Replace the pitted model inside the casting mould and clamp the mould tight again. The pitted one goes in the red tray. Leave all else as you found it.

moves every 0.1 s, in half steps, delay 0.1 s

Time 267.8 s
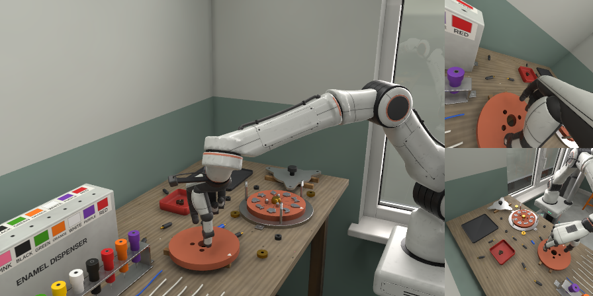C518 R484638498500600500469500595101t521492675i523648669m507580638r485562619l471552597e597554497

Rt498468479r495611510l484619514
Rt501486488m501538489r503569486l490592480
Rt502494494m500511495r505524488l497543470
Ri500501499m500504498r504507495l500513486
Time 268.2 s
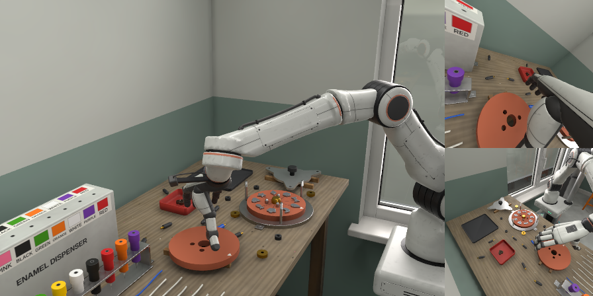C518 R484638498500600500469500595136t520449652i530684648m506682650r480681646l455671626e597554498

R502508499r501503498l500506492
R502524496m500501499l500502497
R504540495
R502548496
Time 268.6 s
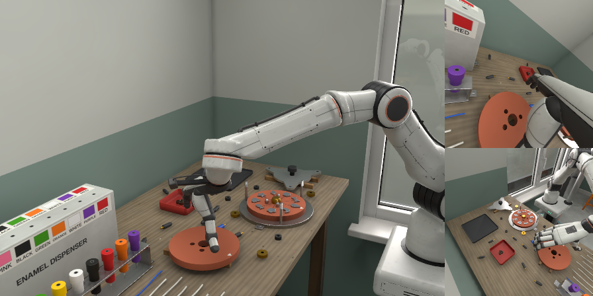C518 R484640498500600500469500595136t521447649i530685647m506685649r482686643l456679617e596555497

R502546499
R503538501
R503522501
R503508501
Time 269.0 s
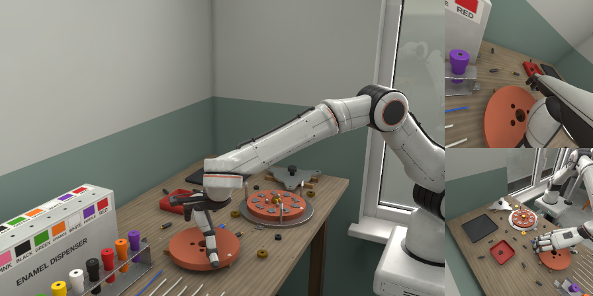C518 R484651497501600500469500595136t521447649i530685647m506685648r482686643l456678618e594557496

hold
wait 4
R501496502
hold
hold
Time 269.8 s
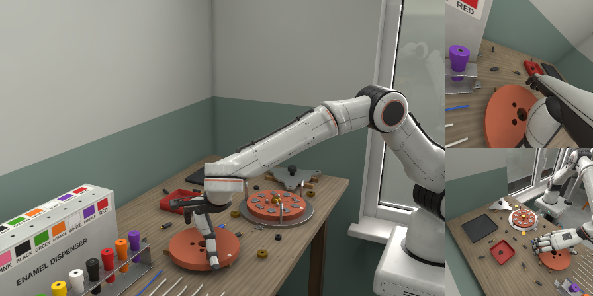C518 R484651497500600500469500595136t521447649i530685647m506685648r482686643l456678618e594557496

hold
Rt500505503i500495506m500495506r500495506l502494507
hold
Rt500505503i500495506m500495506r500495506l502494507
Rt500505503i500494505m500494505r500494506l502494506
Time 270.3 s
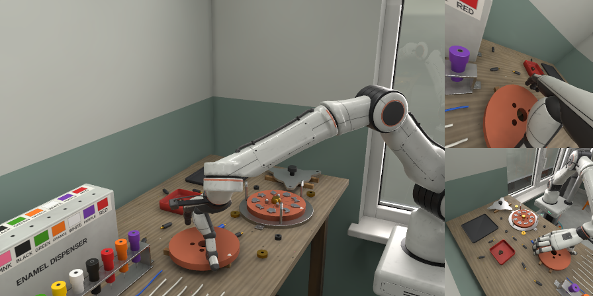C518 R484652497500600500469500595136t521451652i530680652m506681654r482682648l459670627e594557496

Rt500505503i500494505m500494505r500494506l501493506
Rt500504504i500494505m500495505r500494505l501493506
Rt500504506i500496505m500496505r500494505l500493506
Rt500503506i500496504m500495505r500494505l499494505
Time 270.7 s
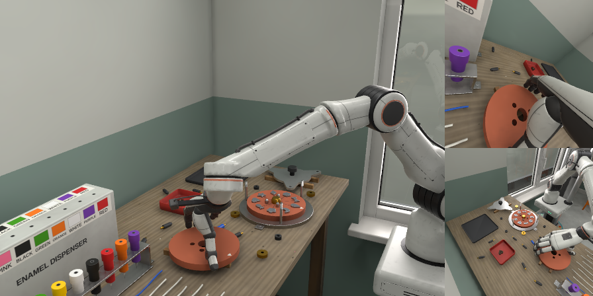C518 R484652497500600500469500595136t521456655i530674658m506675659r482675655l461660637e594557496

Rt500505505i500495504m500494504r500495505l499492506
Rt500501501i500494505m500494505r500495504l500489507
Rt500498497i500499500m500495504r500494504l500491506
Rt500507504i500496502m500498500r500497502l500512491
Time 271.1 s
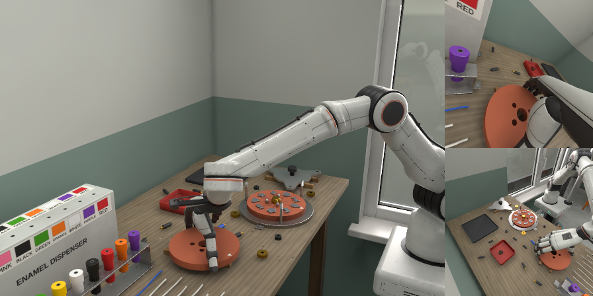C518 R484651497500600501469500595136t521459661i530670663m506669665r482668661l460648645e594557496

Rt501518509i500490503m500495499
Rt501528513i500485506m500493501
Rt500523510m500491502
Rt499526509i500479510m500484506r500495502l500499501
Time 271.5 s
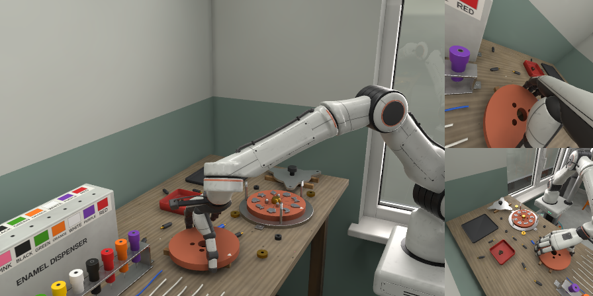C518 R484651497500600500469500595136t522465665i530670662m506670664r482666662l460659637e594557496

hold
Ri500479509
Rl500499501
hold
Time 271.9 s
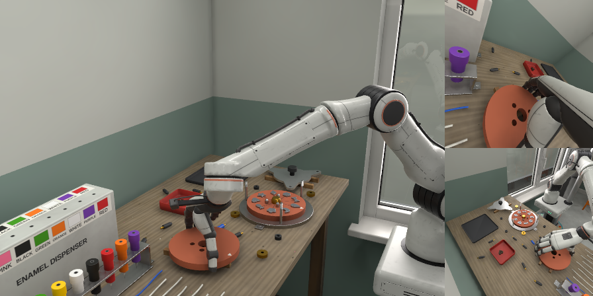C518 R484651497500600501469499595136t522464664i530668664m506668666r482664663l460658638e594557496

hold
Rt498525509
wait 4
R504484502t497524508m501484505
R505468504497498499500
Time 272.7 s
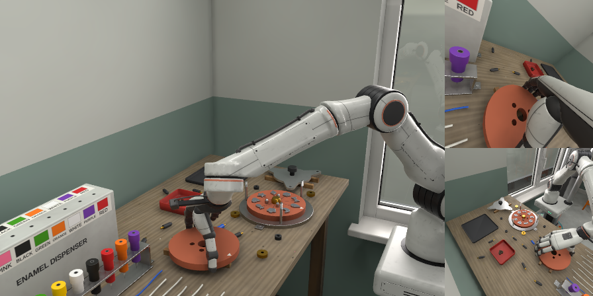C518 R484651497500600501469499595136t522465665i530669664m506668666r482664663l460658639e594557496

R515454517
R531450533498498501500t497522508r501496502
R548452551500496500500
R557456562500496500500
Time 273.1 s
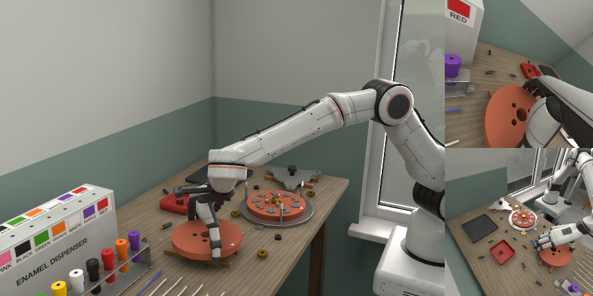C518 R488643502500600500467500594136t522465665i530669664m506668667r483664663l460658639e602550501

R562460566500496500500
R565462571501496497500t497521507m500483504r500495502
R566464568501496497500
R567468570502496499500
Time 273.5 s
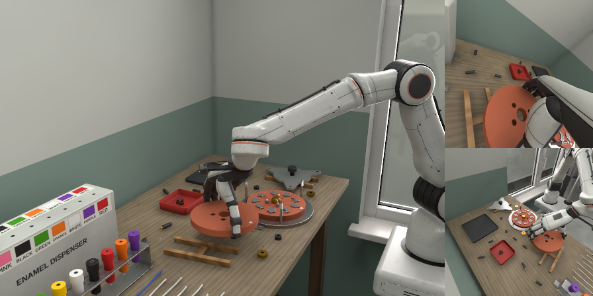C518 R501636517500600499464501593136t522465665i530669664m506668667r483664664l460658639e618541508

R567470570502494499500
R565472571
R565472571502496499500
R567476570502494499500t497520507i499478508r501494502
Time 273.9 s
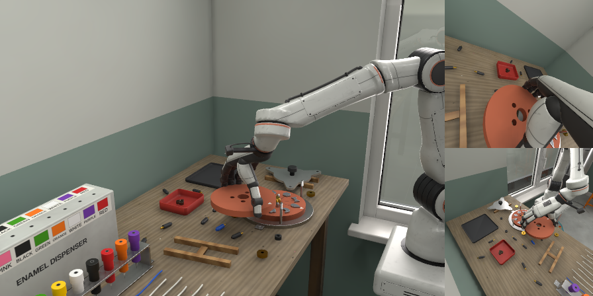C518 R515630532500600499460501592136t522466665i530669664m506668667r482664664l460658639e634536513

R568478572502496499500
R569482573502496499500
R568488572502496499500t497519506m500482504
R568496572502496499500
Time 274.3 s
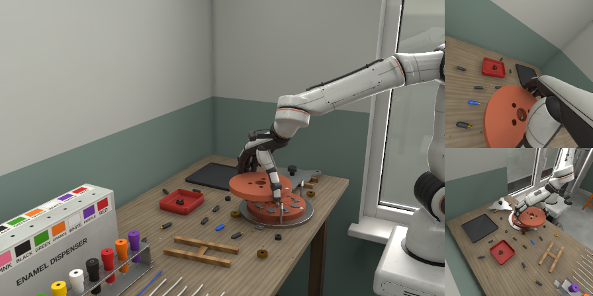C518 R530627547500600499456500590136t522465664i530669664m506668667r483664664l460658639e650534514

R556510560502496499500
R540524544t495518507m500482505
R523538524502500499500
R510546508
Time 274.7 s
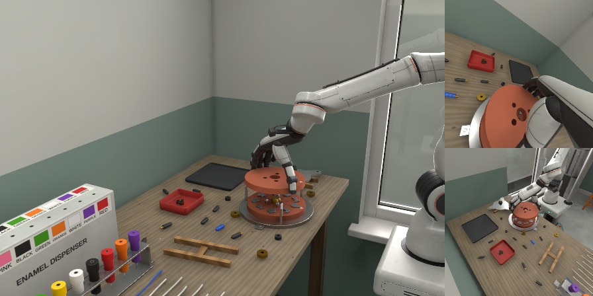C518 R540631559500600499453501589136t522466664i530669664m506668667r482664664l460658639e656534513

R503540501
R500526500t496517506
R500512500
hold
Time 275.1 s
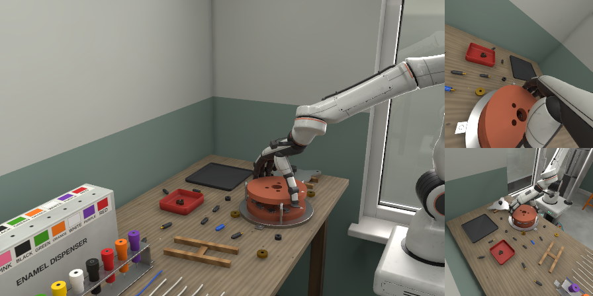C518 R541639559500600500454500589136t521465665i530669664m506668667r482664664l460658639e653534514

hold
hold
hold
hold
hold
Rt497517506i499477508r502494502
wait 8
R501504502m500481504r501493503
